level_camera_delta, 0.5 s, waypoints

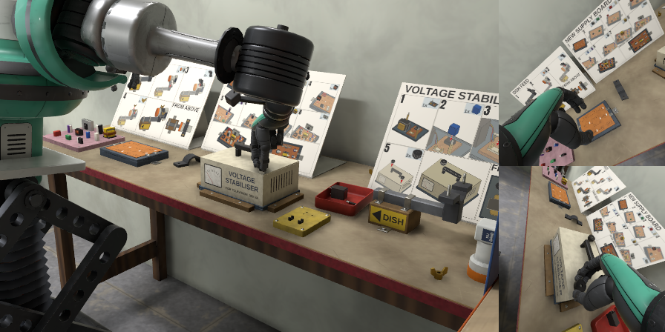R 33 364 1111, -1 100 0, -23 0 97, 17, tips 15 30 124, 24 60 126, 6 63 126, -10 40 61, -21 40 55. L -344 239 1407, 0 100 0, -64 -1 -77, 43, tips 15 -18 124, 24 -76 126, 6 -76 125, -10 -40 66, -22 -39 60. Base. Camera 1192, 0 32 95, 100 -1 0

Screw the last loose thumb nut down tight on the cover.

R500500500501592500485t502523492i498486495m499484493r500501496l500501497 L501501499500500500499t500499500i500500500m501501500r500500500l500500499 B500500500
